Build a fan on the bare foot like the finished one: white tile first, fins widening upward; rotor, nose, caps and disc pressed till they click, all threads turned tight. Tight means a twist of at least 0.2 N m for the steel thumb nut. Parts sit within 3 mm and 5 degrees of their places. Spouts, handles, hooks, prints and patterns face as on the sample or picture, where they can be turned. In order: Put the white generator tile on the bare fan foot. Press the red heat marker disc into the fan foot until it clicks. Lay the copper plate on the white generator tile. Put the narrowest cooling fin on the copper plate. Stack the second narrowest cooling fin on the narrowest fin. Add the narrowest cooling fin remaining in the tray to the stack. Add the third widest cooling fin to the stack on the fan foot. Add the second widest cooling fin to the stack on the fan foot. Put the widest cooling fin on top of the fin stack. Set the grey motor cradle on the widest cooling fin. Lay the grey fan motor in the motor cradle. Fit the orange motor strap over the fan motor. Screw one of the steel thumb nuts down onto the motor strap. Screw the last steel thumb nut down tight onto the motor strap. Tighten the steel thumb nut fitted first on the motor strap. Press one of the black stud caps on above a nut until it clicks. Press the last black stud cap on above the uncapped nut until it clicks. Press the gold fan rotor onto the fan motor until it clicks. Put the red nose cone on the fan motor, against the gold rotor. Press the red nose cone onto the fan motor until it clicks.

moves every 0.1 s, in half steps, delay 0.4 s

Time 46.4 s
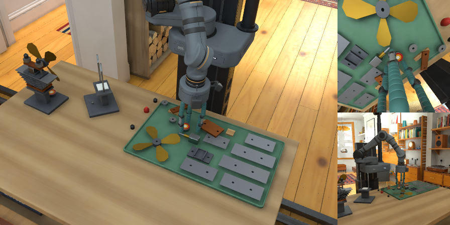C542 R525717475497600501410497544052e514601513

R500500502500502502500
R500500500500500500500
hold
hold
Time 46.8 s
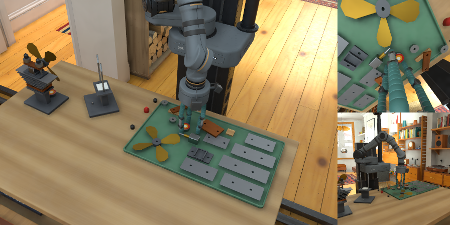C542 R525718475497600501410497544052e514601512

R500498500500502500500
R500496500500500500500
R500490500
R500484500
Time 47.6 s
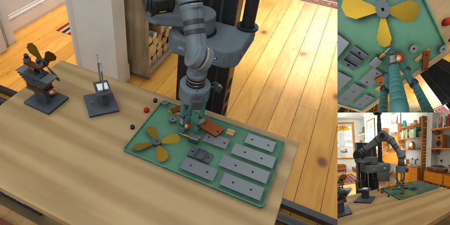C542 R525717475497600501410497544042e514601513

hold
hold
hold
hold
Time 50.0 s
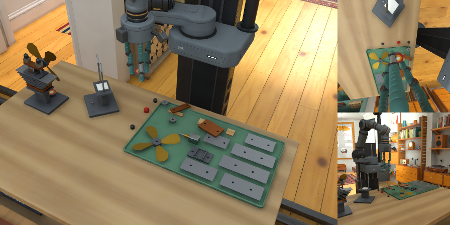C542 R478667489500600501483499599042e489577544

R382528530502566500500
R401566527502562502500
R422594520502558502500
R447614514502554502500
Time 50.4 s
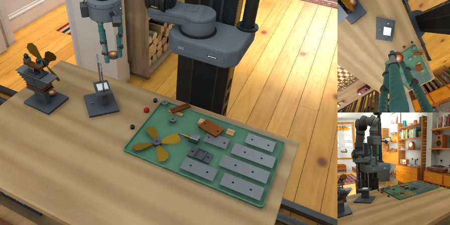C542 R453656496502600501536499593042e480579547

R466622509502548502500e465548489
R481618503502538502500e474552488
R492606501500530502500
R498588500498520502500
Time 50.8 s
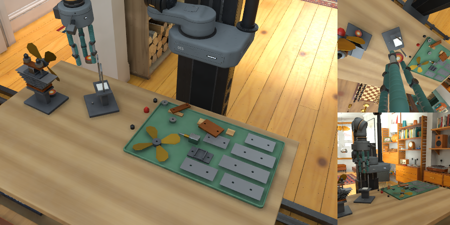C542 R430671503503600502578496562042e465588544

R500572500498510502500
R502548498
R500528500500500500500
R500512500
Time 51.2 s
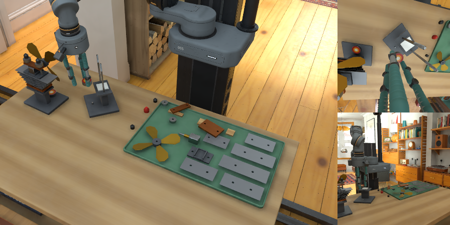C542 R426696504504600502592496538042e460598541

hold
hold
hold
hold
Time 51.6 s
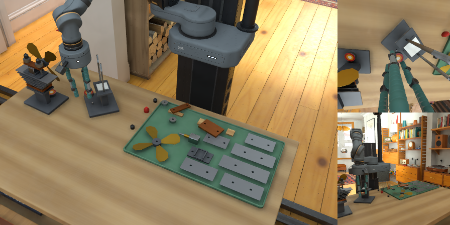C542 R426705504503600501593497536042e459601540

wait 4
R502504500
R502508500
R502510502
R504510503
R504510503
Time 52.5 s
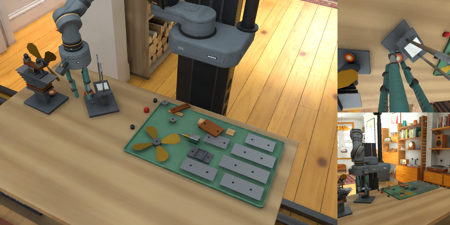C542 R426705504503600501593497536042e458601540

R504510501
R504510501
R504510503
R502510502
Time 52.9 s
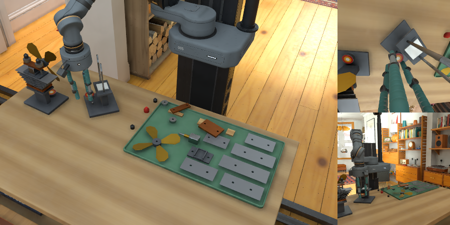C542 R427708505503600501593497536042e458602539

R502510502
R504510503
R504510503
R502510502
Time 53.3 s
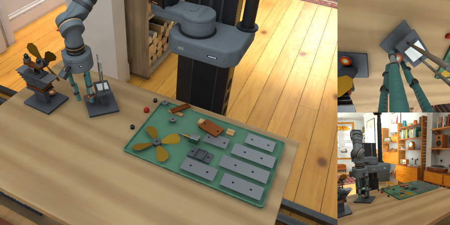C542 R427710505503600501593497536042e458603539

R500512500
R500512500
R500510500
R500510500
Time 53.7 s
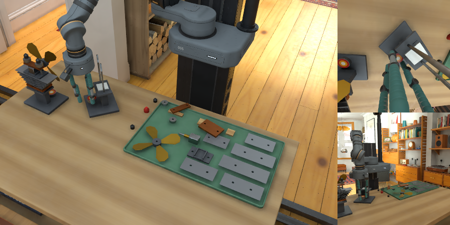C542 R428713505503600501593497536042e458604539

R500510500
R500512500
R500512500
R500500500
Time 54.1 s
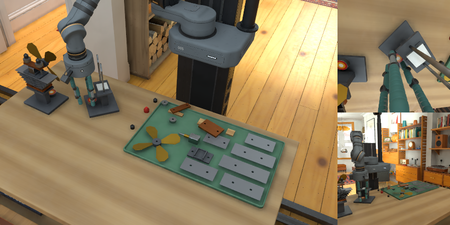C542 R428715505503600501593497536042e458606538

hold
hold
hold
hold
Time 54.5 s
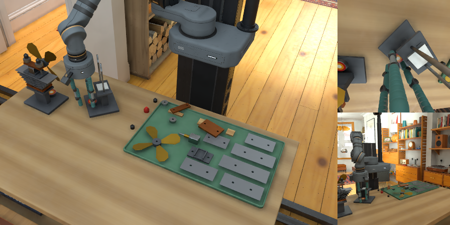C542 R428716505503600501593496536042e457606538

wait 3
R500506500
R500510500
R500514500
R500520500
R500524502
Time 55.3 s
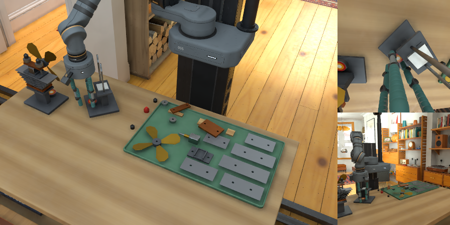C542 R428716505503600501593497536042e457606538

R500530502
R500532502
R502532502
hold
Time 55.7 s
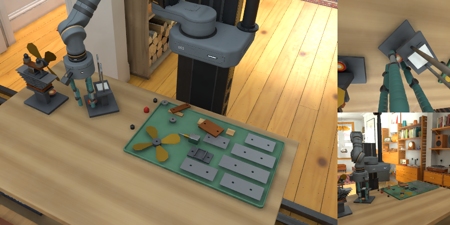C542 R428716505504600501593496536042e457606538

hold
hold
R502516502
R500504500502502500510
R500502500
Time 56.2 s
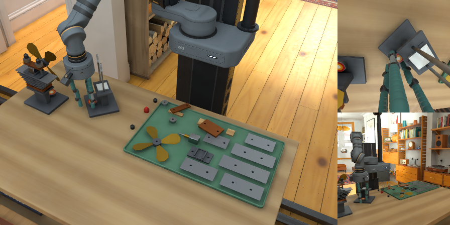C542 R428717505504600501593496536042e456607537

R502500500500500502500
hold
hold
R498500500
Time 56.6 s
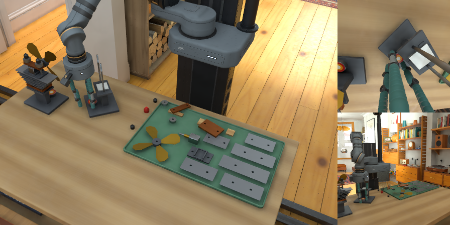C542 R427717505504600502593496536049e456607537

hold
hold
hold
R498486498
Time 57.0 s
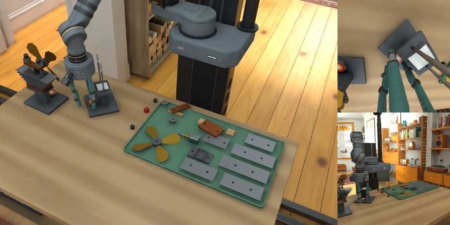C542 R428717505503600501593497536052e457607538

R494466497
R490436496500498500500
R487410494500496500500
R487388490500486500500
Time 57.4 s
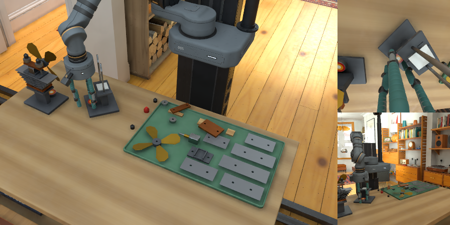C542 R428716505503600501593497536052e457606538

R494378489500476498500
R506374487500470498500
R519376483500464500500e529460507
R544388478500460500500
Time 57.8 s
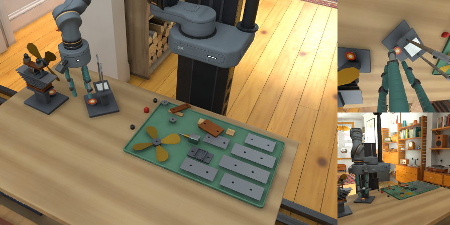C542 R425700504503600501592497539052e459599540

R569402474500456500500
R594430470500452498500
R612458469500450498520
R622486470500448500500
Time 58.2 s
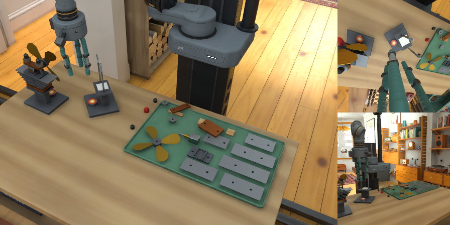C542 R429670500502600500578498563052e466586543

R626508473500446500500
R624526473500444498500
R621536474498446498500
R619546476498446498500
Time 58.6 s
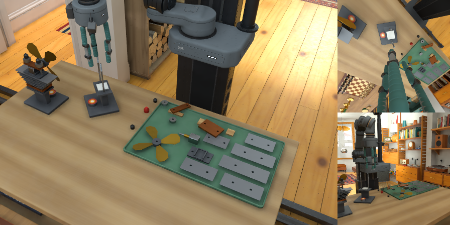C542 R452660493501600501549499587057e479579544

R615550479498446498500e538512480
R613554479498446498500
R610558481498446498500
R611562479498448498500
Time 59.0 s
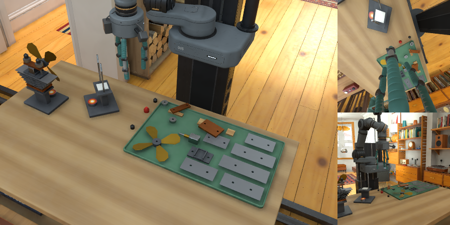C542 R476666488501600501514499599072e487578543

R609564478498452498500
R608568480498454498500
R606572482498456500500
R602572479498460500500
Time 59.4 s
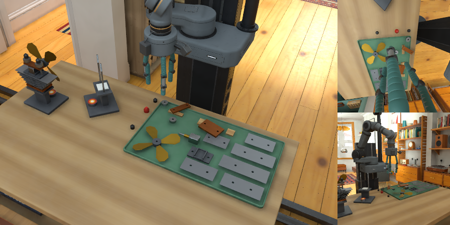C542 R504680482500600501468499595072e498581535

R598570481498466498500
R586566483498472498500
R571558485498478498500e548548467
R554548488498486498500e536538477
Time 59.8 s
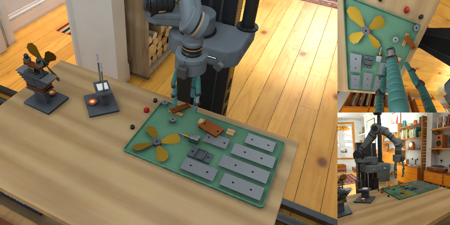C542 R525694479500600501441499581072e507586526

R537538494498492498500e525526484
R519528495
R507520497
R500510498498500500500
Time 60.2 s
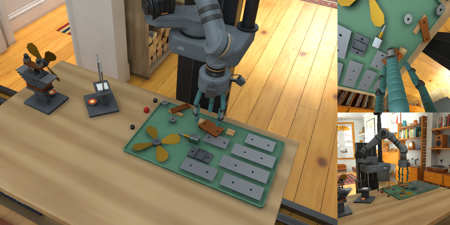C542 R542707475500600501426499568072e520595516

hold
hold
hold
hold
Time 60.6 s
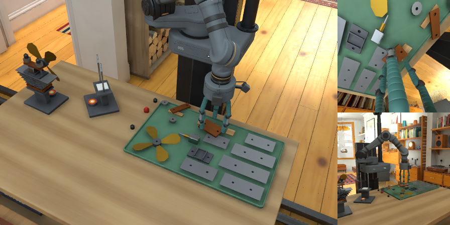C542 R546713475500600500425500566072e524600512

R500502500
R500508500
R500510500498498500500
R500510500
R500508500
R500508500
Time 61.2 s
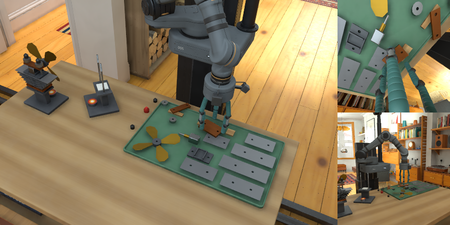C542 R546714475500600500425500566072e524600512

R500508500
hold
hold
R500500500500500500483
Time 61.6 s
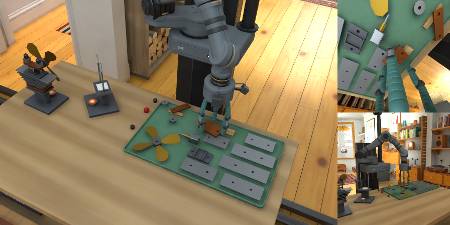C542 R546716475500600499424501565072e525601512

hold
hold
hold
hold
hold
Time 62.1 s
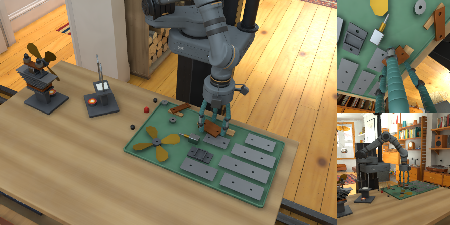C542 R546717475500600499424501565071e525602512

hold
hold
R500486500500502500504
R498466500
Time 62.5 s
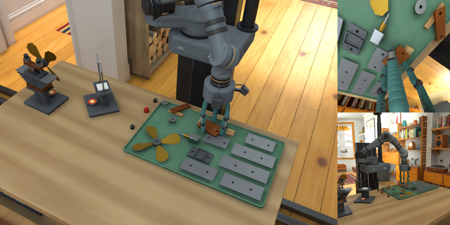C542 R546717475500600499424501565062e525602512

R490436502500502500500
R477412506500504500500
R453404517500508500500
R430406523502510500500
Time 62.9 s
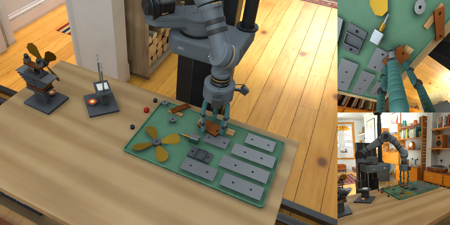C542 R546715475501600499425501566061e524600513

R411416529502512500500
R402426531502514500500
R396436532502516502500
R392442534502516502500
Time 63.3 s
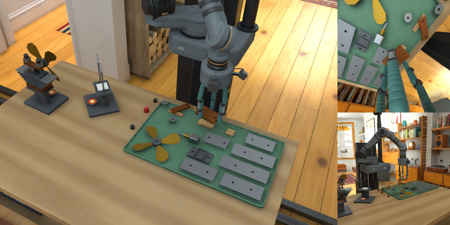C542 R541699476501600498427502568061e518590520

R391448536502518500500
R387452537502518500500
R385456535502518502500
R385460535502518502500
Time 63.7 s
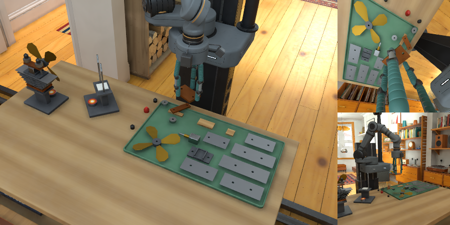C542 R517680484501600499435502576061e501578537

R385464535502518502500
R383466536502516502500
R381470536502514502500
R381474534502514502500e469510517
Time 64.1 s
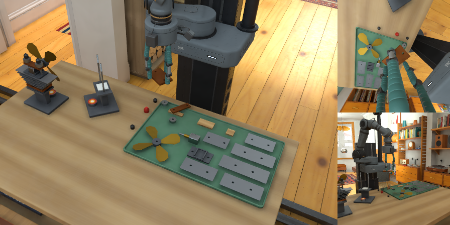C542 R492670492501600499447501584061e493575549

R390480533502512502500
R402488531500510502500
R417496524500508502500
R436504518
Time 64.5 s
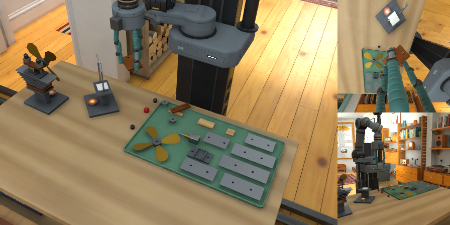C542 R467663501501600500457500590061e486575554

R462508512500502502500
R481510507
hold
hold
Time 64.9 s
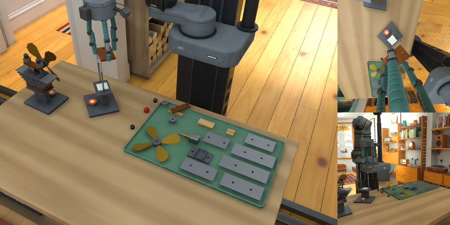C542 R446661508501600500464500593061e479577554

R500500498
hold
hold
hold
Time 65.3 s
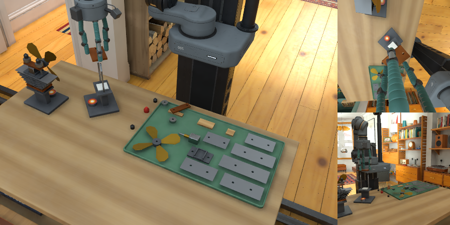C542 R442663509500600500464500593061e478578554

hold
R502500500
R502504500
R502506500
R502508500
R500510500
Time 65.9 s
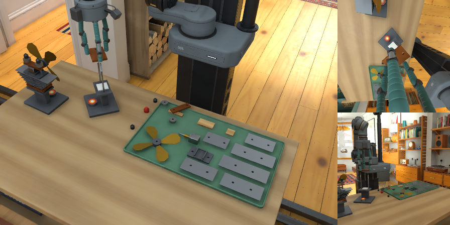C542 R442663509500600500464500593061e478578554

R500510500
R500510502
R500508502
R500508500
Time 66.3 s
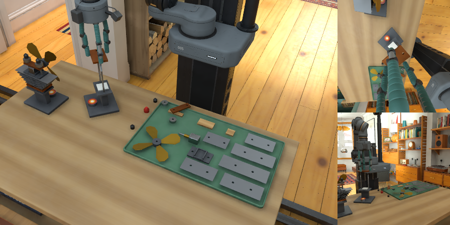C542 R443665509500600500464500593061e478578554

R500506500
hold
hold
R502510500
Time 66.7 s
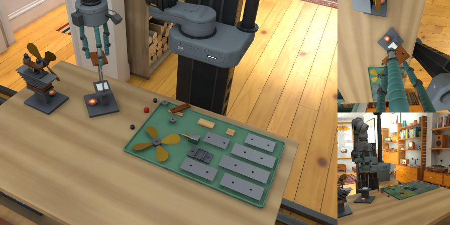C542 R443668509500600500464500593061e477578554

R500526500
R500548502
R500566502
R500574502
